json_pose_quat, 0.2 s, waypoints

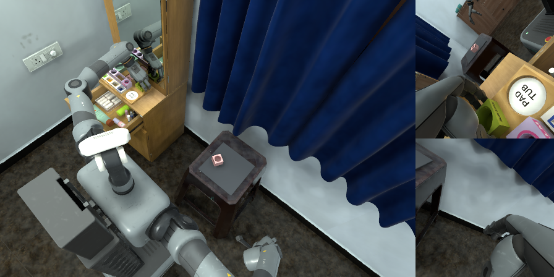R 338 -469 132, 0 0 -100, 97 -25 0, 96, tips 17 -13 122, 29 106 123, 6 107 125, -18 107 121. L 528 542 183, 22 0 -97, -7 100 -1, 60, tips 17 -8 124, 27 -85 125, 6 -85 125, -13 -42 60. Base. Camera -47 -330 1365, 43 28 -86, 68 -72 11
{"right": {"position": [0.338, -0.469, 0.132], "rotation": [0.003, -0.790, -0.613, 0.000], "gripper": 0.096, "thumb": [0.017, -0.013, 0.122], "index": [0.029, 0.106, 0.123], "middle": [0.006, 0.107, 0.125], "ring": [-0.018, 0.107, 0.121]}, "left": {"position": [0.528, 0.542, 0.183], "rotation": [0.113, -0.035, 0.993, -0.002], "gripper": 0.060, "thumb": [0.017, -0.008, 0.124], "index": [0.027, -0.085, 0.125], "middle": [0.006, -0.085, 0.125], "ring": [-0.013, -0.042, 0.060]}, "base": [0.000, 0.000, 0.000]}

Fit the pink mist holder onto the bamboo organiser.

{"left": {"position": [0.528, 0.542, 0.185], "gripper": 0.061, "ring": [-0.013, -0.041, 0.065]}}
